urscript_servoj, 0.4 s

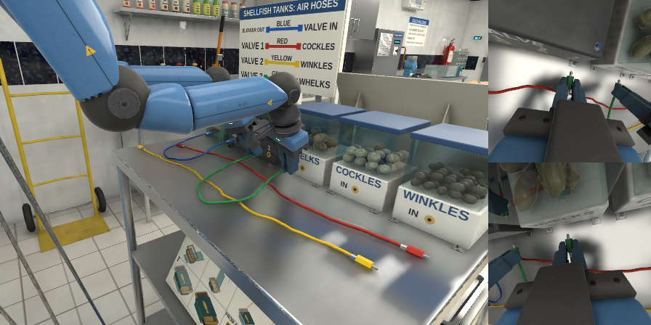R joints 4 18 78 13 -73 -3, 638 -210 48, 41 19 -89, 0 -98 -20, 13. L joints -26 27 63 4 -62 29, 637 -70 51, 41 -26 -87, 0 -96 29, 13. Torso joints 802. Base. Camera 101 -689 324, 59 73 -35, 79 -62 3
servoj([0.0765, 0.3154, 1.3604, 0.2278, -1.2693, -0.0541]) # right
rq_move(221) # right
servoj([-0.4546, 0.4762, 1.1056, 0.0634, -1.0751, 0.5029]) # left
rq_move(221) # left
set_torso([0.802])
set_base([0.000, 0.000, 0.0000])

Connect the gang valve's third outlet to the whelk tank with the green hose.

servoj([0.0767, 0.3210, 1.3293, 0.2291, -1.2462, -0.0598]) # right
rq_move(255) # right
servoj([-0.4512, 0.4818, 1.0630, 0.0671, -1.0398, 0.4979]) # left
rq_move(255) # left
